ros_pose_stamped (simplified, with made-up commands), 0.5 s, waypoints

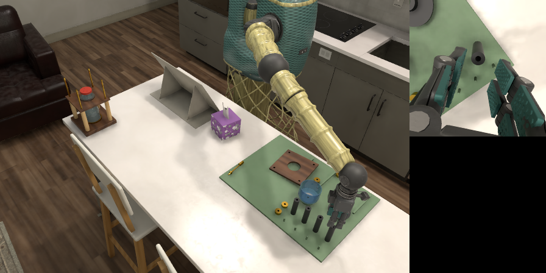R 928 -597 154, 1 0 -100, 63 -78 1, 40. Base. Camera 1248 -1439 1250, -59 44 -67, 60 80 1
pose: {position: {x: 0.9283, y: -0.5966, z: 0.1540}, orientation: {x: 0.943, y: 0.334, z: 0.004, w: 0.003}}
gripper: {position: 0.0401}
base: {forward: 0.0000, left: 0.0000, turn_left: 0.000}

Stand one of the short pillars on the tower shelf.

pose: {position: {x: 0.9314, y: -0.5931, z: 0.0909}, orientation: {x: 0.943, y: 0.334, z: 0.004, w: 0.003}}
base: {forward: 0.0001, left: 0.0000, turn_left: 0.000}
